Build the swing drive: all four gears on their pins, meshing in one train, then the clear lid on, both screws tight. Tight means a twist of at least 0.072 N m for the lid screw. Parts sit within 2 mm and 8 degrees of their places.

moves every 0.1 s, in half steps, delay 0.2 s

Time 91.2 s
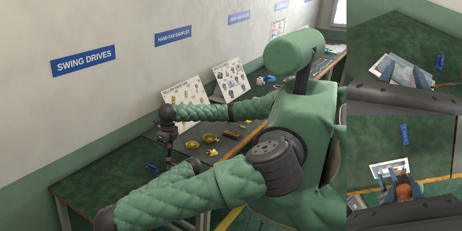C527 R490710569500600500567500574029e581691646 L475739552422557525530500595048e450689435

R503512497501606498500
R501512496501566498500
hold
R503512497
hold
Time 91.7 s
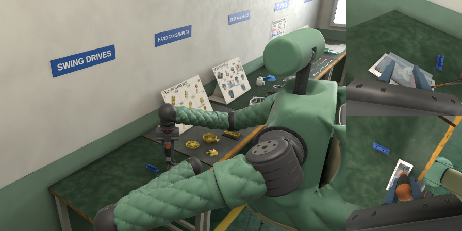C527 R490710569500600500600500499029e582702639 L475739552422557525530500595048e450689435

hold
R503506497501498498500e499492504
R503498497501494498500e495478513
R503494497501494498500e492474514
R501488496501490498500e490474513
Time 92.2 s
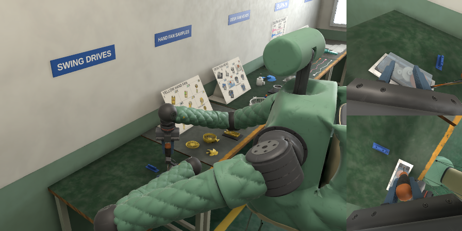C527 R490710569500600500600500501029e582700641 L475739552422557525530500595048e450689435

R501488496500452500500e493466519
R501492496500410500500
R501496496498394499500
R501496498498390499500
R501498498500388500500
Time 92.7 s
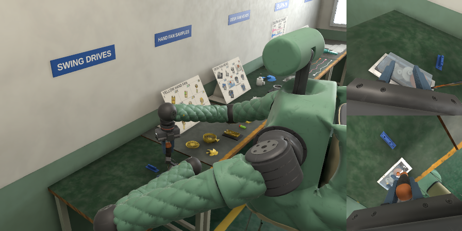C527 R490708569501600501588499547029e581693645 L475739552422557525530500595048e450689435

R501498498500388500500
R501496498500388500500
R499496497500390500500
R500498496500388500500
R501498496500390500500
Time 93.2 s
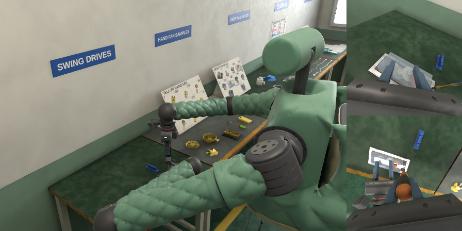C527 R490708569500600501501499600029e580682650 L475739552422557525530500595048e450689435

R501496498500390500500
R501496498500388500500
R501496496500390500500
R501498496500392500500
R501498496501394498500
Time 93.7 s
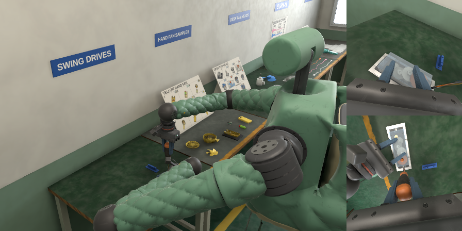C527 R490709569499600501413499549029e580674654 L475739552422557525530500595048e450689435

R501498496501394498500
R501496496500394500500
R501496498500394500500
R501496498500394500500
R503498497501396498500
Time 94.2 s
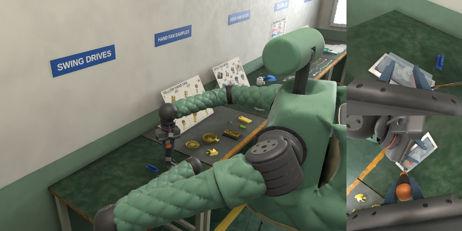C527 R490709569499600500413499451029e579667656 L475739552422557525530500595048e450689435

R501498496501394498500
R501496498500394500500
R501496498500394500500
R501496498500416500500
R501498496500456500500
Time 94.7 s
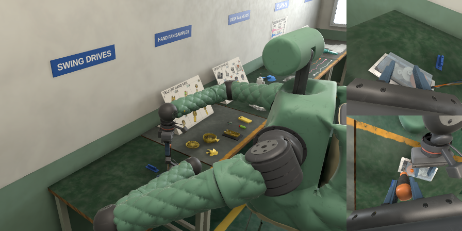C527 R490709569499600499496499400029e579662658 L475739552422557525530500595048e450689435

hold
hold
hold
R503500499501500498500
R503506499501504498500
R501510496500514500500
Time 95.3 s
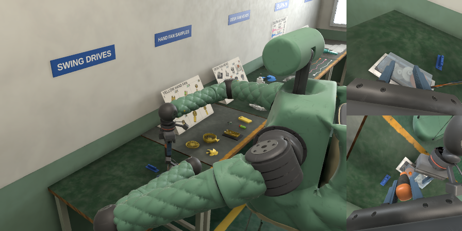C527 R490709569500600499525499403029e579660658 L475739552422557525530500595048e450689435

R501508496500550500500
R499506497502588501500
R499506497500606500500
R499506497500608500500
R501506498500606500500
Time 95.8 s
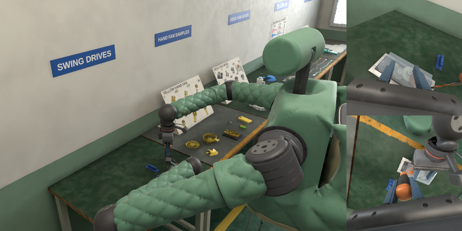C527 R490710569500600499489499401029e579662657 L475739552422557525530500595048e450689435

R501506498502608501500
R501506498502606501500e501526492
R501506498502608501500
R501506498502608501500
R501506498502606501500
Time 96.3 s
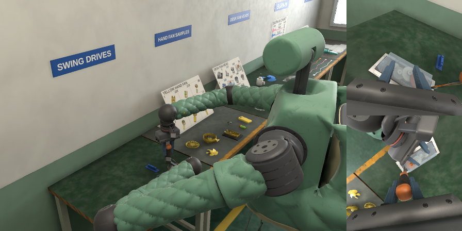C527 R490710569500600499409500458029e580669656 L475739552422557525530500595048e450689435

R501506498501606503500
R501506498501610503500
R500506500500614500500
R500506500500612500500
R501506498502612501500
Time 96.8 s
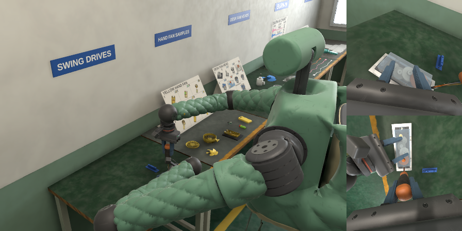C527 R490710569499600500417499556029e581676653 L475739552422557525530500595048e450689435

R501506496504612501500
R503506499502614501500
R503506499501612503500
R503506499502612501500
R501506498502612501500
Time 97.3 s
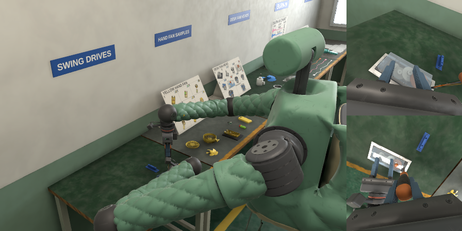C527 R490710569500600500509500600029e581685649 L475739552422557525530500595048e450689435

R501506498502614501500
R501506498502612501500
R501506498502612501500
R503506499502590501500
R503506497502546501500
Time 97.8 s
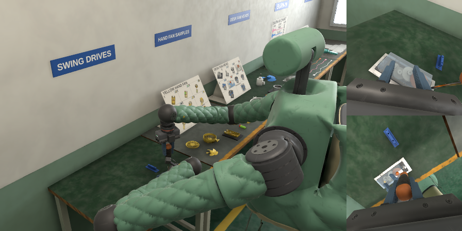C527 R490710569500600500592499540029e582695644 L475739552422557525530500595048e450689435

hold
hold
R501502498501498498500e494486509
R501498498501494498500e492474514
R501490498e492472516
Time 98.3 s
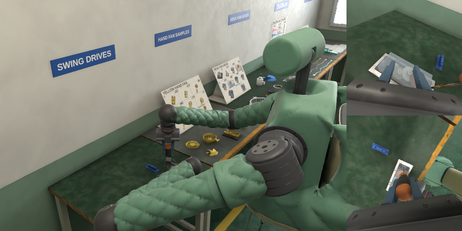C527 R490710569500600501600500499029e583700641 L475739552422557525530500595048e450689435

R501484496502490501500e490470515
R501484496500452500500
R501490498500410500500
R501496498500394500500
R501498498500392500500
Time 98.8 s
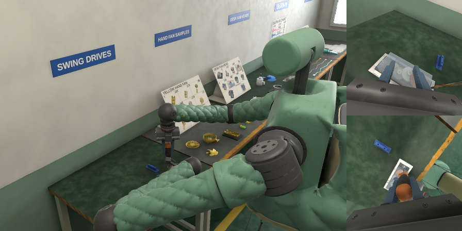C527 R490709569500600501598499518029e581692646 L475739552422557525530500595048e450689435

R499498497500388500500
R499496497500388500500
R500496496500386500500
R501496496500388500500
R501496498500390500500
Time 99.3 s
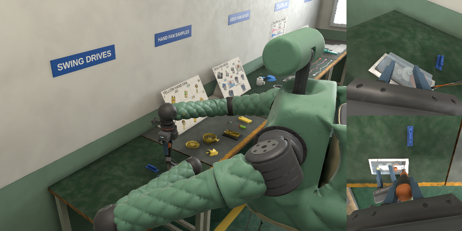C527 R490709569500600501533499594029e580682651 L475739552422557525530500595048e450689435

R501496498500388500500
R501498496500390500500
R501498496500390500500
R501496496501394498500
R501496496501396498500
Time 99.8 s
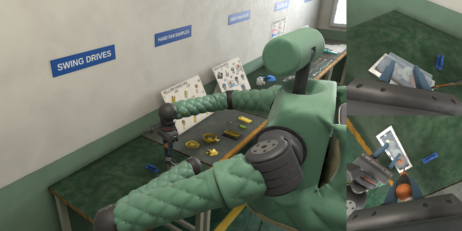C527 R490709569499600501433499575029e580674654 L475739552422557525530500595048e450689435

R501498496500394500500
R501498498500394500500
R501496498501394498500
R501496496500392500500
R501498496500392500500
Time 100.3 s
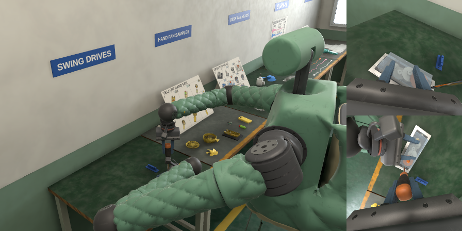C527 R490709569499600500402500483029e579667656 L475739552422557525530500595048e450689435

R503498497501394498500
R501496496501394498500
R501496498500394500500
R501496498500392500500
R503498499500410500500
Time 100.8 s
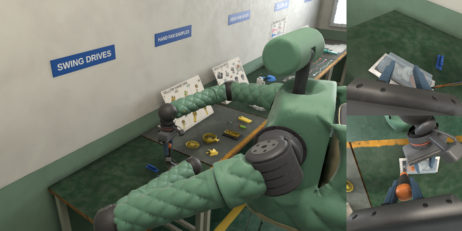C527 R490709569500600500463500407029e578662657 L475739552422557525530500595048e450689435

R501496498500452500500
hold
hold
R503498497
R503500497
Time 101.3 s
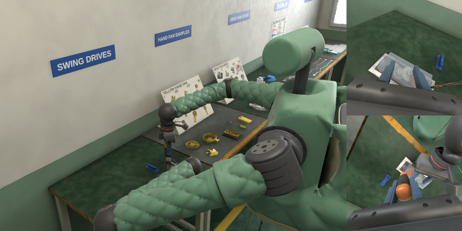C527 R490709569500600500525500403029e578659658 L475739552422557525530500595048e450689435

R503506497500504500500
R501510498500514500500
R499508497500550500500
R499508497502588501500e496518494
R499506497502602501500
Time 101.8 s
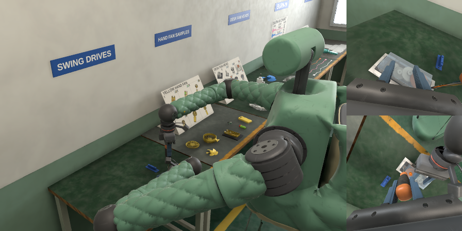C527 R491710569500600500520500402029e579659658 L475739552422557525530500595048e450689435

R499506497500606500500
R501506498500608500500
R501506498502608501500
R501506498502606501500
R501506498502610501500
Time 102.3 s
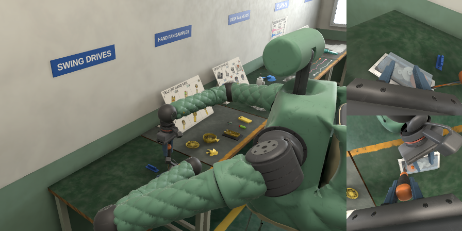C527 R490711569500600500433500426029e579664657 L475739552422557525530500595048e450689435

R501506498502606501500
R501506498502606501500
R501506498501606503500
R501506498501608503500
R501506498502614501500
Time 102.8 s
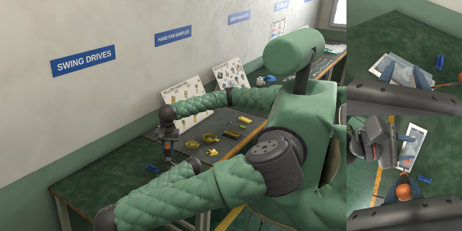C527 R490711569500600500402500519029e580671655 L475739552422557525530500595048e450689435

R500506500502614501500
R501506498501614503500
R501506498501614503500
R501506498501614503500
R501506498502610501500e503532486
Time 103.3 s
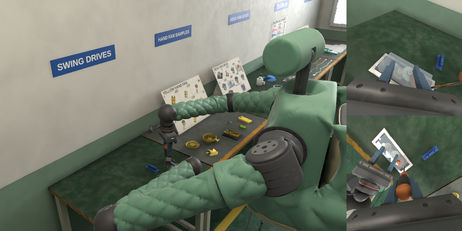C527 R490711569500600500467500594029e581679652 L475739552422557525530500595048e450689435

R501506498502612501500
R501506498502612501500
R503506499501612503500
R503506499501612503500
R501506498502614501500
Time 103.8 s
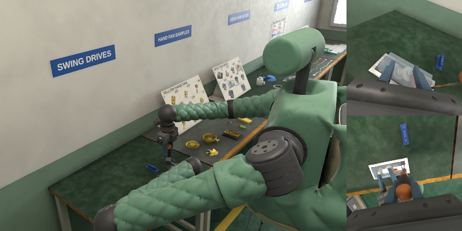C527 R490711569500600500567499574029e582688648 L475739552422557525530500595048e450689435

R501506498502592501500
R501506496502548501500
hold
R501506498500502500500
hold
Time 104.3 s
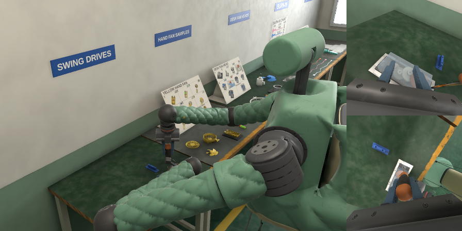C527 R490711569500600501600500500029e582697643 L475739552422557525530500595048e450689435

R501504498500498500500
R501500496500494500500e497486507
R501494496500494500500e494474515
R501488496500496500500e492472514
R501482498502476501500e490470513
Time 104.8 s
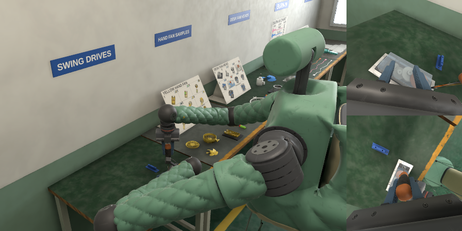C527 R490711569500600501600500501029e582695644 L475739552422557525530500595048e450689435

R501486498500434500500e493466517
R501494498500400500500
R501498498500388500500
R501496498500392500500
R499496497500390500500
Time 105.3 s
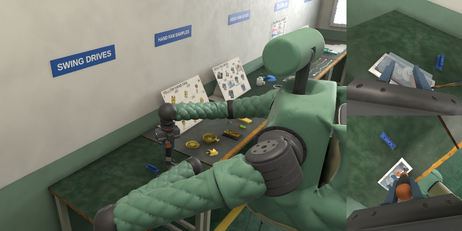C527 R490709569500600501589500546029e581686649 L475739552422557525530500595048e450689435

R501498498500390500500
R501496498500390500500
R501496496500388500500
R500496496500390500500
R500496496500390500500
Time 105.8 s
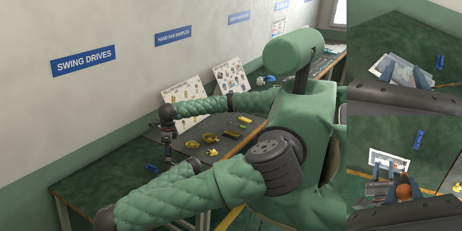C527 R490709569500600501504499600029e581677653 L475739552422557525530500595048e450689435

R501498496500394500500
R501498496501392498500
R501496496501394498500
R501496496500394500500
R501496498500396500500
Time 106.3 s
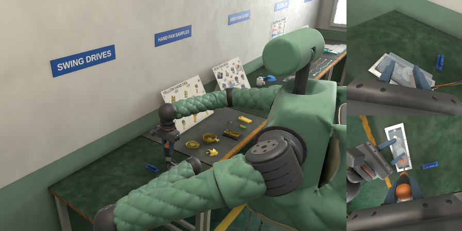C527 R490709569500600500416500554029e580670655 L475739552422557525530500595048e450689435

R503498497500394500500
R501498496500392500500
R501498496501394498500
R501496498501394498500
R501496496500392500500e492476503
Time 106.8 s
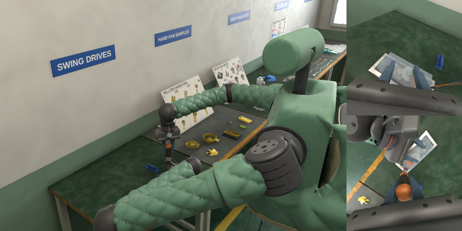C527 R490709569500600500410500457029e579665657 L475739552422557525530500595048e450689435

R501496498500394500500
R503496499501392498500
R503498499501392498500
R501498498500422500500
R501496496500468500500
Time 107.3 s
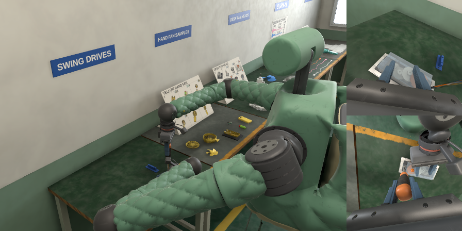C527 R490709569501600500489500401029e578658658 L475739552422557525530500595048e450689435

hold
hold
R501498498
R501506498500502500500
R501512498500514500500
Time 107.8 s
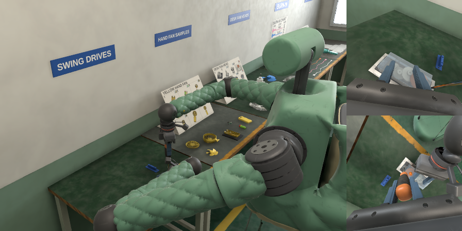C527 R490709569501600500524500403029e577657658 L475739552422557525530500595048e450689435

R501510498500550500500
R501508496502586501500
R501506496502602501500
R501506498500606500500
R501506498500608500500
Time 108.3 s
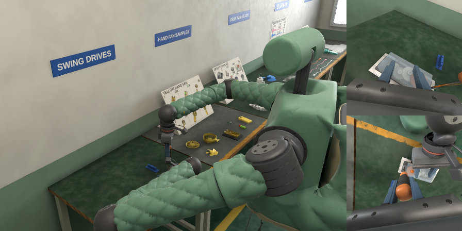C527 R490711569500600500478501402029e578660658 L475739552422557525530500595048e450689435

R501506498500608500500e502524494
R501506498502608501500
R499506497502608501500
R499506497502606501500
R501506498501608503500
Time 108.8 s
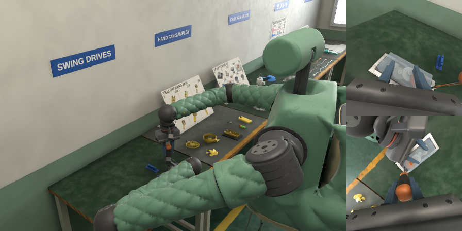C527 R490711569500600500405500468029e579665657 L475739552422557525530500595048e450689435

R501506498501606503500
R501506498502608501500
R501506498502610501500
R501506498501612503500
R500506500501610503500
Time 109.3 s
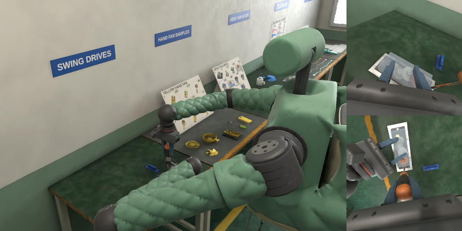C527 R490711569500600500424500565029e580672654 L475739552422557525530500595048e450689435

R500506500501610503500
R501506498502614501500
R501506498504614501500e501532486
R501506498502614501500
R503506499502614501500
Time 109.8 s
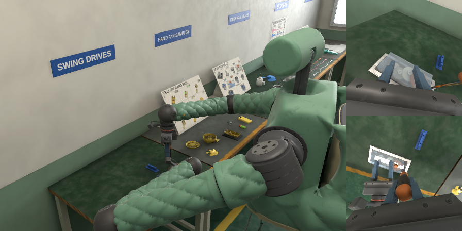C527 R490711569500600500529500596029e581682651 L475739552422557525530500595048e450689435

R503506499502612501500
R503506499502612501500
R501506496502612501500
R501506496502592501500
R501506498502544501500
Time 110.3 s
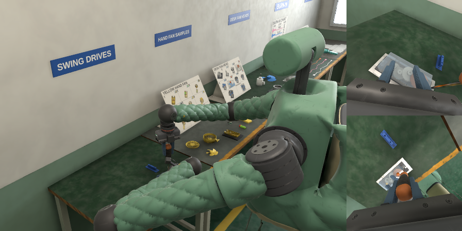C527 R490711569500600500596500529029e582690647 L475739552422557525530500595048e450689435

hold
R501506498500502500500
hold
hold
R501502496502496501500e496490505
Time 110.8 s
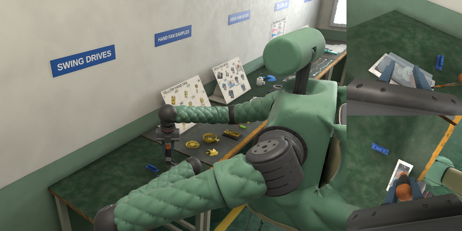C527 R490711569500600500600500499029e583694645 L475739552422557525530500595048e450689435

R501498496502494501500e493478512
R501490498e490472513
R501484498502490501500e491472512
R501484498500450500500e492466514
R501492496500410500500
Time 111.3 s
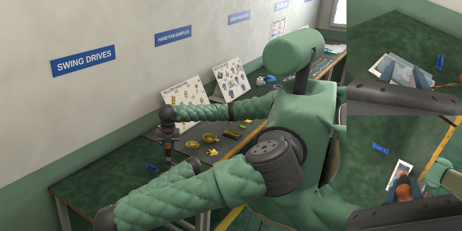C527 R490710569500600501600500503029e582690647 L475739552422557525530500595048e450689435

R501494498500392500500
R499496497500388500500
R499498497500390500500
R500496496500390500500
R501496496501390498500
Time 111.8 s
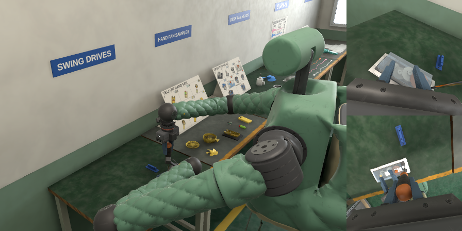C527 R490709569500600500561500580029e581681651 L475739552422557525530500595048e450689435

R501496496500390500500
R501498498500392500500
R501498498500394500500
R501496496500396500500
R501496496500394500500
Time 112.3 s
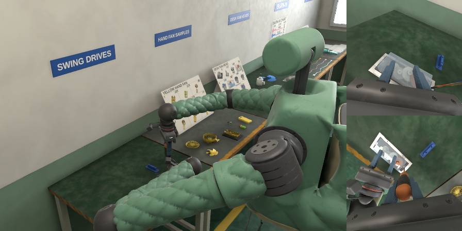C527 R490709569500600501460499592029e580673654 L475739552422557525530500595048e450689435

R501498496501394498500
R500496496501394498500
R501498496500394500500
R501496496500392500500
R503496497500396500500
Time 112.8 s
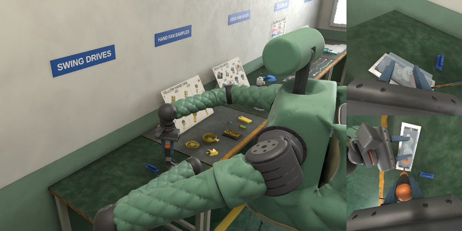C527 R490709569500600501401500514029e579667656 L475739552422557525530500595048e450689435

R501496496500396500500e492478503
R501498496501396498500
R501498498501394498500
R501498498500392500500
R503496499500392500500
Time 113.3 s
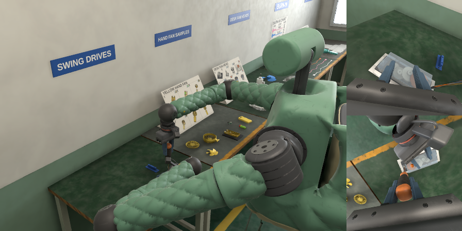C527 R490709569500600500435500424029e578661658 L475739552422557525530500595048e450689435

R503496499501394498500
R503496499501406498500
R501496496500450500500
hold
R501498498500498500500
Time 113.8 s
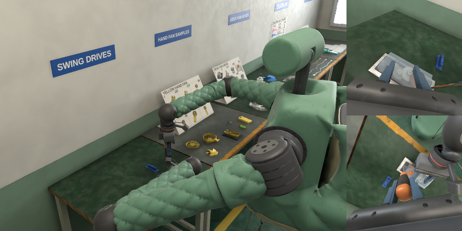C527 R490709569500600500524500403029e578656659 L475739552422557525530500595048e450689435

R501498498
hold
R501498496
R501506496502504501500
R499512497502520501500e496504499
R499508497500558500500
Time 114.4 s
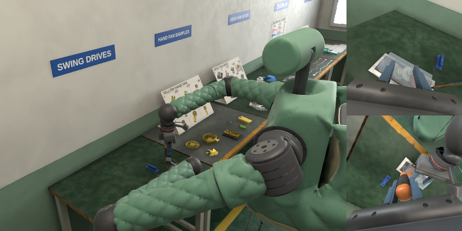C527 R490710569500600500525500403029e578656659 L475739552422557525530500595048e450689435

R501508498500592500500
R501506498501604503500
R501506498501608503500
R501506498502610501500
R501506498500608500500
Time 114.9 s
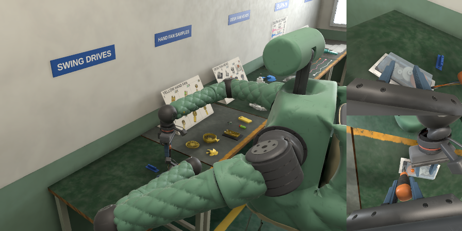C527 R490711569500600500465500406029e578659658 L475739552422557525530500595048e450689435

R501506498502608501500
R501506498502606501500
R501506498502608501500
R501506498502606501500
R501506498502608501500e501526492
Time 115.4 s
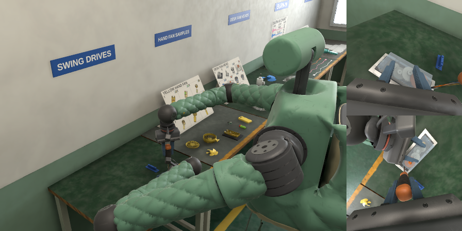C527 R490711569501600500402501482029e579666656 L475739552422557525530500595048e450689435

R501506498501612503500
R501506498501612503500
R500506500502612501500
R500506500502610501500
R503506499501614503500
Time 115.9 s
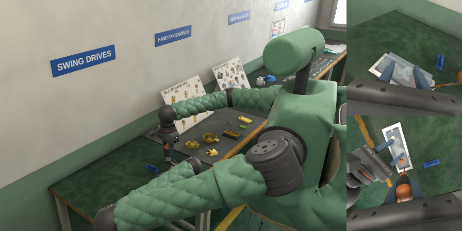C527 R490711569500600500435500576029e580672655 L475739552422557525530500595048e450689435

R503506499501614503500
R503506499502614501500
R501506498502614501500
R501506498502614501500e501532486
R503506499502614501500
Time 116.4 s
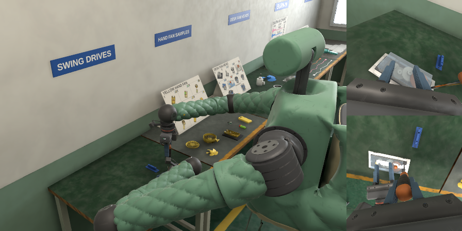C527 R490711569500600499534500594029e582681652 L475739552422557525530500595048e450689435

R503506499502612501500
R503506497502610501500
R501506496502584501500
R501506498500534500500
R501506498500508500500
